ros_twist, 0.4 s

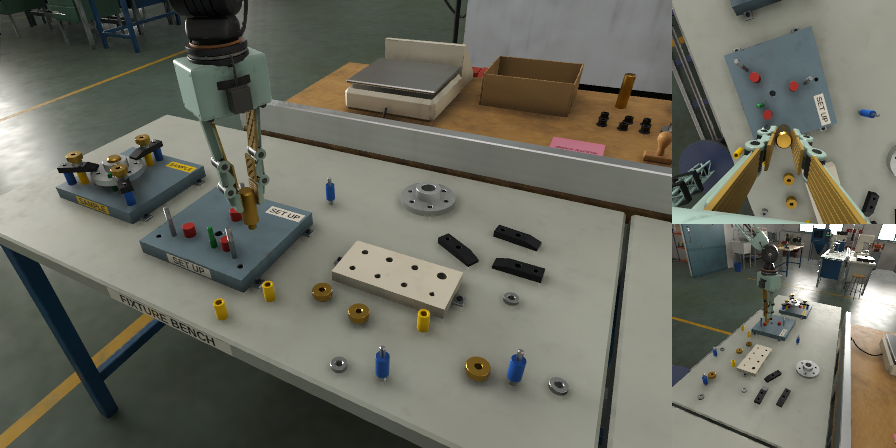R 810 310 146, -1 -1 -100, 91 -42 0, 29. Base. Camera 287 -204 579, 69 43 -58, 50 -86 -5

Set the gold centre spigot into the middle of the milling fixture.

twist: {linear: {x: -0.013, y: 0.182, z: -0.038}, angular: {x: 0.00, y: 0.00, z: -0.03}}
gripper: {position: 0.018}
cmd_vel: {linear: {x: 0.000, y: 0.000}, angular: {z: 0.000}}
